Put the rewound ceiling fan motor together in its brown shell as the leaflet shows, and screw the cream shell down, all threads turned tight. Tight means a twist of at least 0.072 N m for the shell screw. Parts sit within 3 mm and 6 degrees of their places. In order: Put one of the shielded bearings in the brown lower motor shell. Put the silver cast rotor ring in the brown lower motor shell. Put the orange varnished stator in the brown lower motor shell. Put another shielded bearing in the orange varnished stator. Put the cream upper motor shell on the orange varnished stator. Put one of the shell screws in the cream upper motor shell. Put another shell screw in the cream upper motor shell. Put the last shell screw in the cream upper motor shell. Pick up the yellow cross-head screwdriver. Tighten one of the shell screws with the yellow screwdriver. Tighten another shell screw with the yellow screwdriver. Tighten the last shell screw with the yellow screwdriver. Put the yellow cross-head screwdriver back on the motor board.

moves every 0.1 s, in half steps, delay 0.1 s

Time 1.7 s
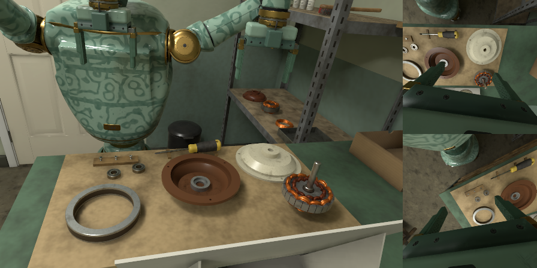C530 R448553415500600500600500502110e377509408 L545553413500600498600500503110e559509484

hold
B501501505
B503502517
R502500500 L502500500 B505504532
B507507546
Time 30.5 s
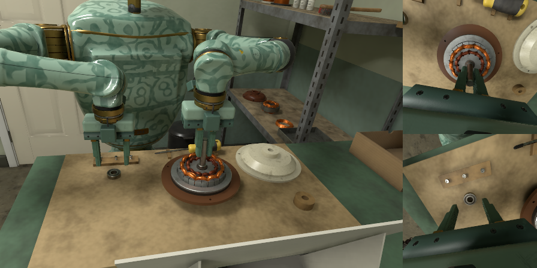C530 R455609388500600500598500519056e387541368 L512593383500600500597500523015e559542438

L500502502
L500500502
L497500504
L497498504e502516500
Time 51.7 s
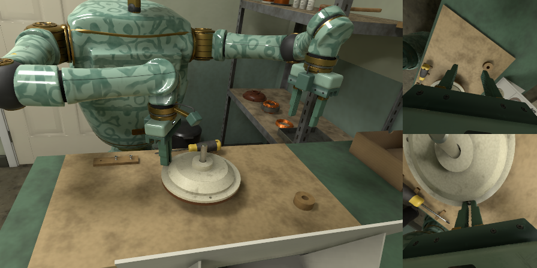C530 R488606389508600498473500404008e416553369 L573573402500600500555500417055e581542470

R500498502
hold
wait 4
R500498500500500500510
R500498500500500500508
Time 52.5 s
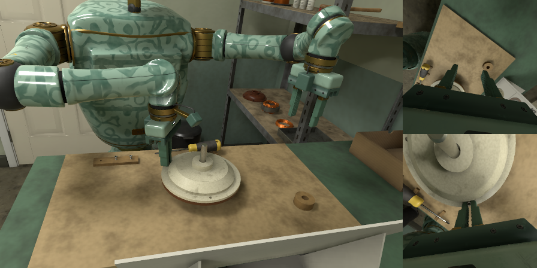C530 R488606389508600498473500404008e416553369 L573573402500600500555500417055e581542470

hold
hold
R500496502
R500488502
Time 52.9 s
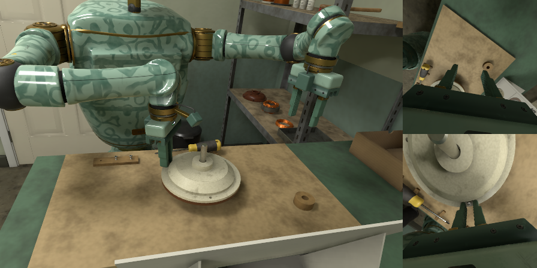C530 R489606389508600498473500404016e416553369 L573573402500600500555500417055e581542470

R496476501500502500500
R489462504500508500500
R474460510502520500505
R450480518504540503500
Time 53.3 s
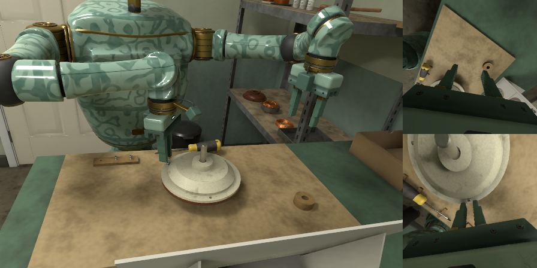C530 R488601390508600497470500405016e415550369 L573573402500600500555500417055e581542470

R431500524504556503503
R420512526505566505500
R416516528505570505500
R416518530505570505500
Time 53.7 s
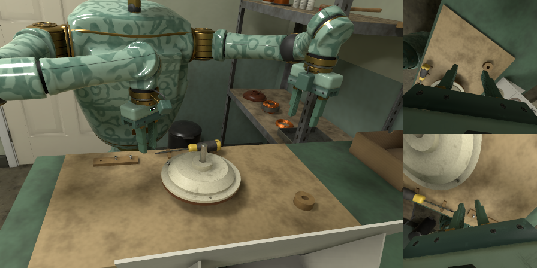C530 R472600395505600498430502428024e402554367 L573573402500600500555500417055e581542470

R420520528505566507500
R428524526503560507500
R446524521501546504500
R470520511502526502500
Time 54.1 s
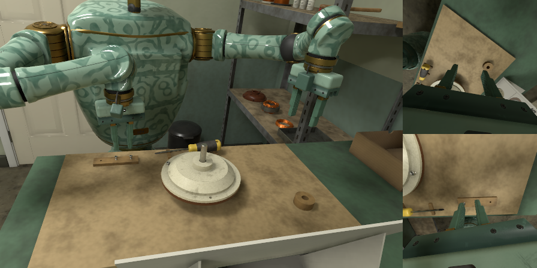C530 R457604400501600499407501464024e393559368 L573573402500600500555500417055e581542470

R487514504
hold
R500502502500500502500
hold
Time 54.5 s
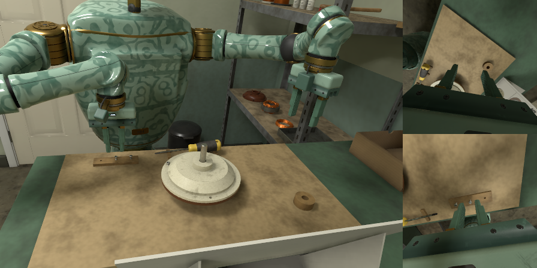C530 R453607402500600500403500475024e390562368 L573573402500600500555500417055e581542470

hold
R498510500
R498520500
R500526500
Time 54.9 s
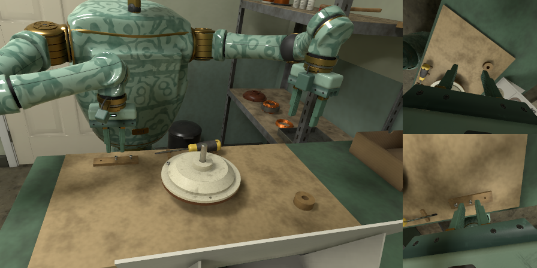C530 R453608402500600500403500475024e390563368 L573573402500600500555500417055e581542470

R500528500e495526505
R500520502e495520503
R500508502500500500476
R500502500
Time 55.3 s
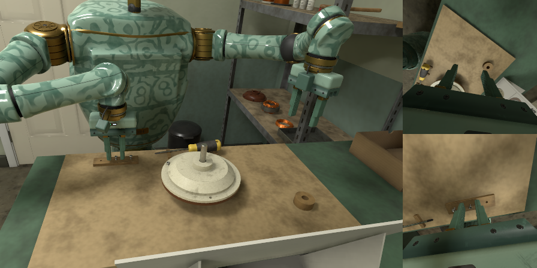C530 R453614402500600500403500475024e390567369 L573573402500600500555500417055e581542470

R500502500
hold
hold
R500492500
R504480499
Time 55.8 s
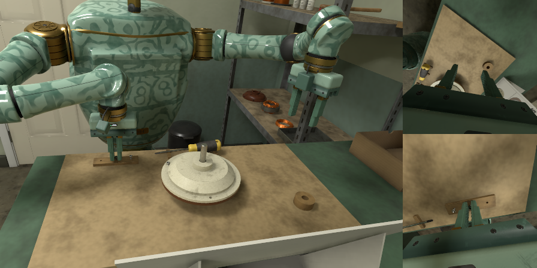C530 R453614402499600500403499475008e390567369 L573573402500600500555500417055e581542470

R522466488
R546458472
R569458457
R582462448
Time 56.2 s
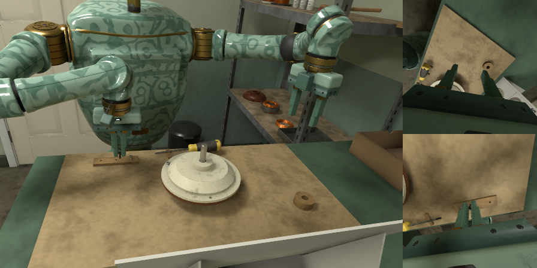C530 R458608398499600500403499475008e394563368 L573572402500600500555500417055e581542470

R587464444
R587462444
R587462444
R589464445
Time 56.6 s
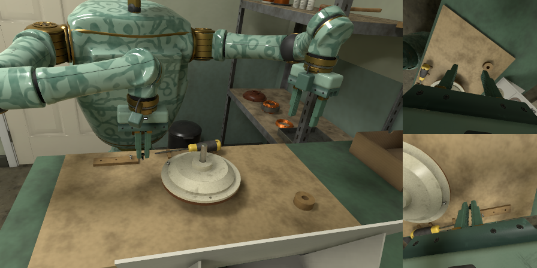C530 R479599384499600500403499475008e412553368 L573573402500600500555500417055e581542470

R589472443
R592478441
R592488441
R592498441
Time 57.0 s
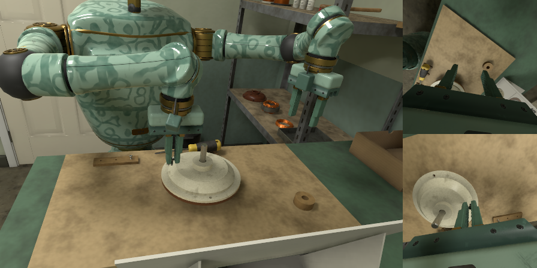C530 R499593371499600501403499475008e431546374 L573573402500600500555500417055e581542470

R582508448
R571518454
R546522470
R521520487
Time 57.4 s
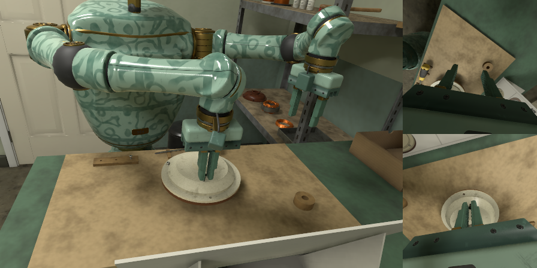C530 R515596360499600501403499475008e450546387 L573573402500600500555500417055e581542470

R505512495
hold
hold
hold
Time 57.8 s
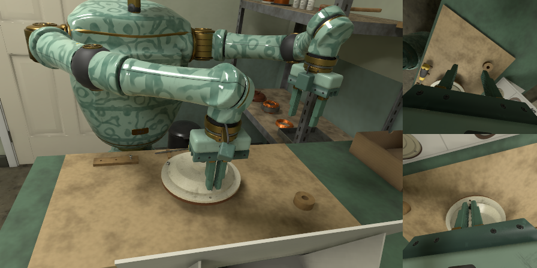C530 R517598359499600500403499475008e451547387 L573573402500600500555500417055e581542470

R500500502496502497500
R500504502492502497500
R500506500491500496500
R500508502
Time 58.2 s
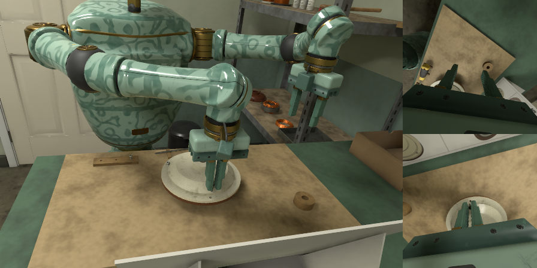C530 R517599359501600496403500476008e449547386 L573573402500600500555500417055e581542470

R500508502496500499500
R500510500498500500500
R498510500
R500510502
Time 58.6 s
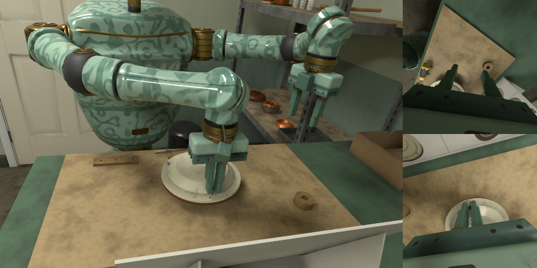C530 R517601359502600494403500476008e447549384 L573573402500600500555500417055e581542470

R500508502
R500506502
R498506500
R498508500
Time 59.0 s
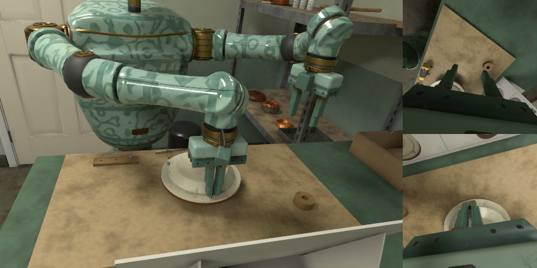C530 R517603359502600494403500476008e447550384 L573573402500600500555500417055e581542470

R500508502
R500508502
R500508502
R500508500
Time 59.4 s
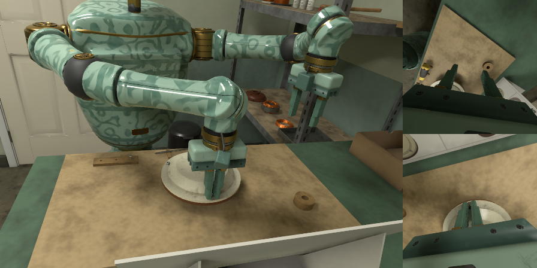C530 R517605359502600494403500476008e447551384 L573573402500600500555500417055e581542470

R500506500
R500498502
hold
hold
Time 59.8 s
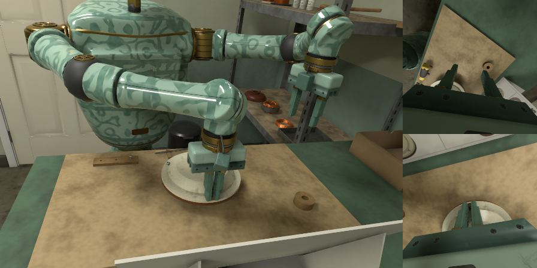C530 R517606359502600494403500476008e447552384 L573573402500600500555500417055e581542470

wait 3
R500498500500500500510
R500498500500500500508
hold
R498492502
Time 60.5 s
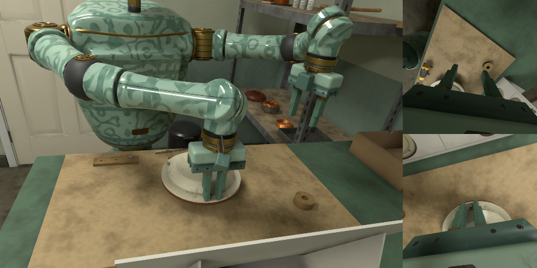C530 R517606359502600494403500476016e447552385 L573573402500600500555500417055e581542470

R498482502
R493466507500504500500
R483450515500508500503
R464450530502520498500
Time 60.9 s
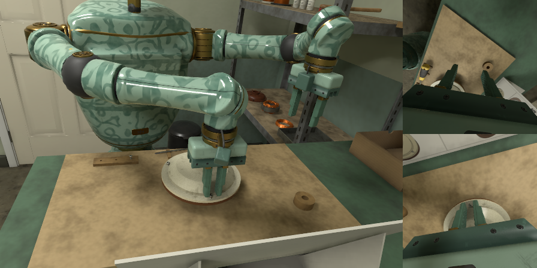C530 R516602360502600494403500477016e446549384 L573573402500600500555500417055e581542470

R440464550504534499503
R424480562504540499500
R419492569504542501500
R416506572506544501500
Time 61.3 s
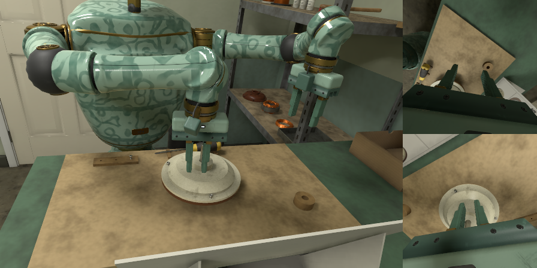C530 R505594370502600494400502499022e432546375 L573573402500600500555500417055e581542470

R418516573506546501500e439540477
R419522569506546501500e446548484
R418526571506546501503
R418526571504544503500
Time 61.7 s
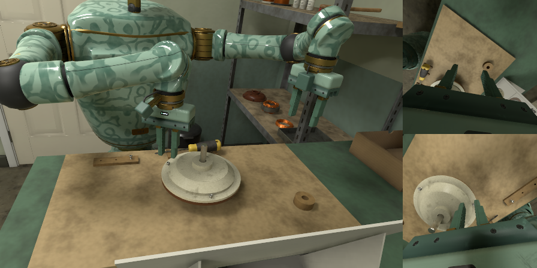C530 R485597387502600497407503537022e415557369 L573573402500600500555500417055e581542470

R416528570504544503500
R421530567506544503500e458536497
R428530562506540503500e464534500
R450528544504528503500
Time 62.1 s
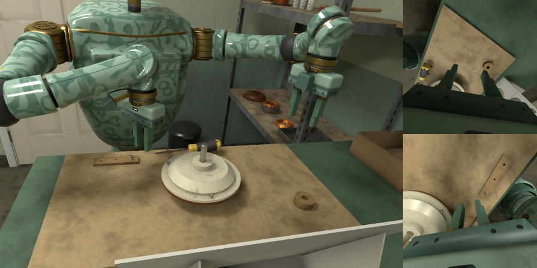C530 R468603402501600499424502565025e406565369 L573573402500600500555500417055e581542470

R475524524502514500500
R490516510
R495506503502500502500
hold
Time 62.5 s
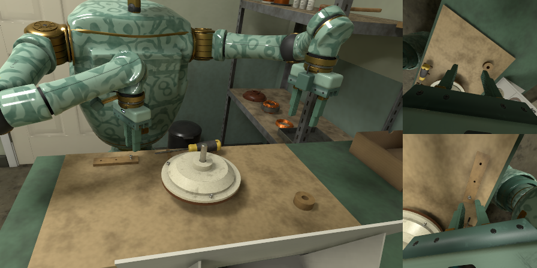C530 R463608407501600500431501572025e404569369 L573573402500600500555500417055e581542470

hold
R500500502
R500510502
R500520500
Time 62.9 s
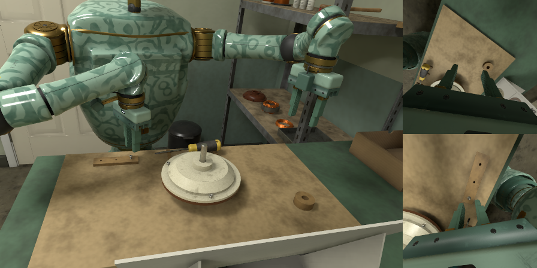C530 R463608407500600500430500572025e404568369 L573573402500600500555500417055e581542470

R500526500e494506501
R500526502e494500499
R498518502e494500499
R498508500500500500475
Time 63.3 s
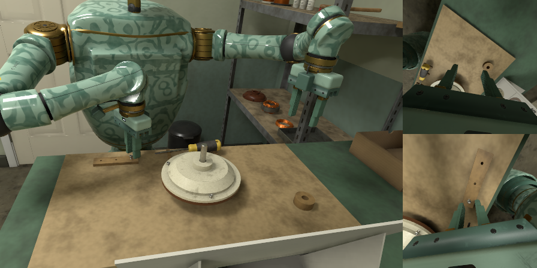C530 R463614407500600500430500572025e403570370 L573573402500600500555500417055e581542470

R500504500
hold
hold
R500494502
R502484500
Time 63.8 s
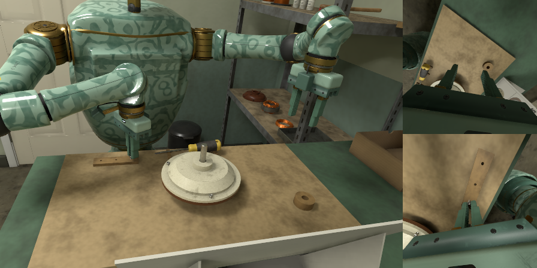C530 R463614406500600500430500572008e403570370 L573573402500600500555500417055e581542470

R518470499
R541460497
R566458495
R585458493
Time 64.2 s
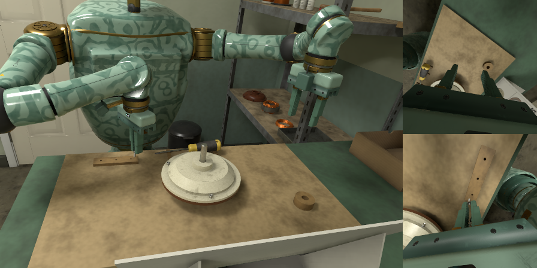C530 R468609406500600500430500572008e408566369 L573572402500600500555500417055e581542470

R593460492
R593460490
R593462490
R595464492
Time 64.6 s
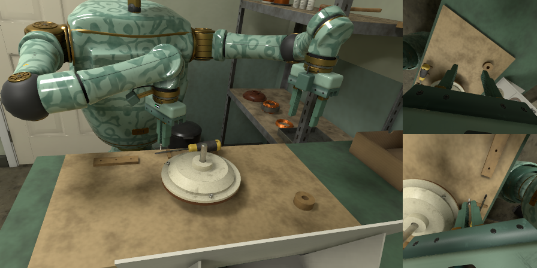C530 R487600404499600500430499572008e425558372 L573573402500600500555500417055e581542470

R597472491
R597482491
R599492491
R595502491
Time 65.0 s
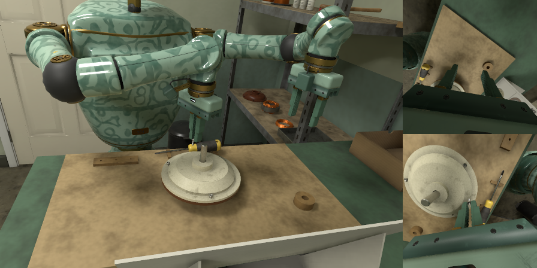C530 R511594401499600501430498572008e446550384 L573573402500600500555500417055e581542470

R583516490
R562528493
R535526496
R513520498
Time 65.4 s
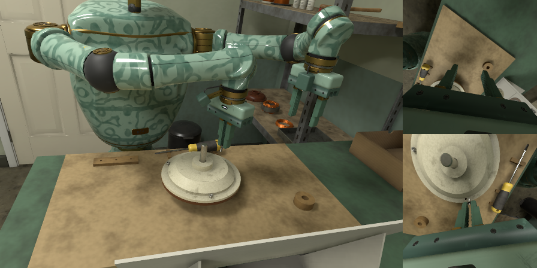C530 R528598399499600501430499572008e457550394 L573573402500600500555500417055e581542470

R502512498
hold
hold
hold
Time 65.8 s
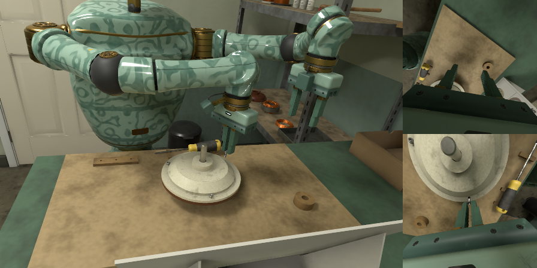C530 R529600399500600500430500572008e457551394 L573573402500600500555500417055e581542470

R500500502498500498500
R500504502499500492500
R500508500501500492500
R498510500501500496500
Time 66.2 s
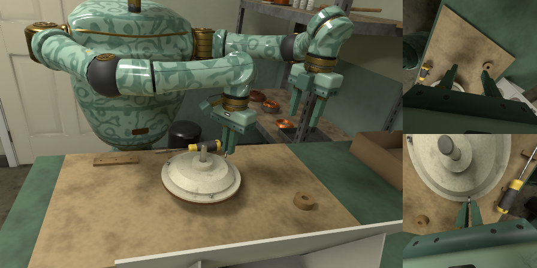C530 R529601399504600500430502572008e455553392 L573573402500600500555500417055e581542470

R500508500
R500508502
R498508502
R498508500
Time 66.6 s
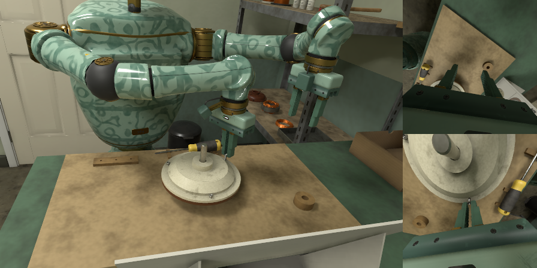C530 R529603399504600500430503572008e455555392 L573573402500600500555500417055e581542470

R500508500
R500508502
R500508502
R500508500
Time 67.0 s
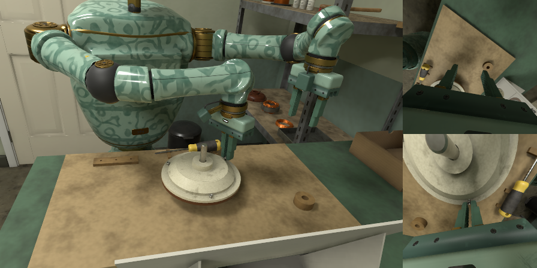C530 R529605399504600500430503572008e455556392 L573573402500600500555500417055e581542470

R500506500
R500502502500500498500
R500498502500500500500
R500498502500500500500
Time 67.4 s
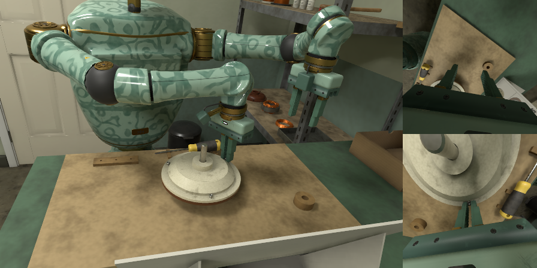C530 R529606399504600500430503572008e455556392 L573573402500600500555500417055e581542470

hold
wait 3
R500498502500500500510
R500498502500500500508
hold
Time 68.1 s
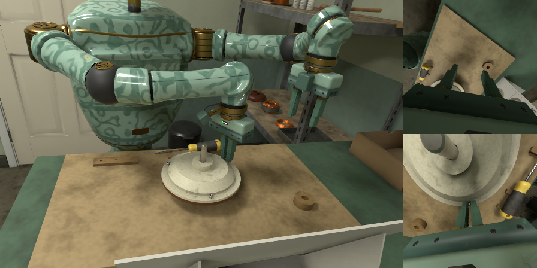C530 R529606399504600500430503572018e455556392 L573573402500600500555500417055e581542470

hold
hold
R498492500
R498484500
R500480502
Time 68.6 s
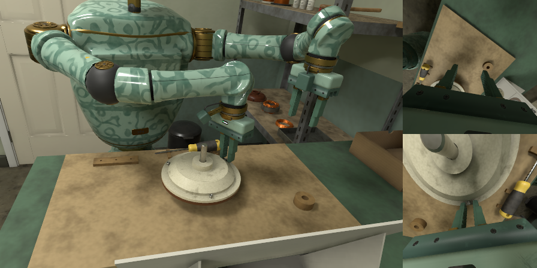C530 R529605399504600500431503572016e455555392 L573573402500600500555500417055e581542470

R500480502
R498478502500496500500
R495474503500488500509
R488476510498468500500
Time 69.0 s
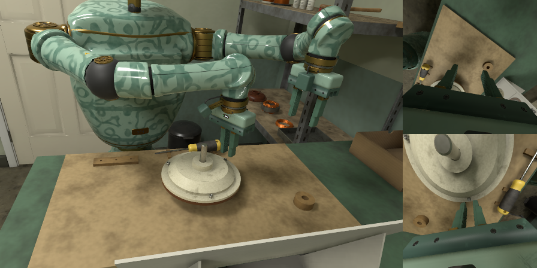C530 R528600399504600500429503570017e455552392 L573573402500600500555500417055e581542470

R480482519498448500509
R476490522498434502500
R475496524498426502509
R475500526498422502500
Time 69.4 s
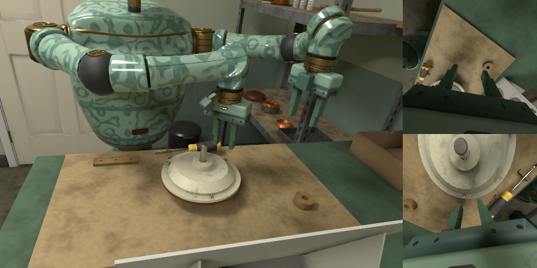C530 R525597402504600500409504541034e453549389 L573573402500600500555500417055e581542470

R473498524498424502509
R473498526498424502500
R473500526498424502504
R473500524498424502500
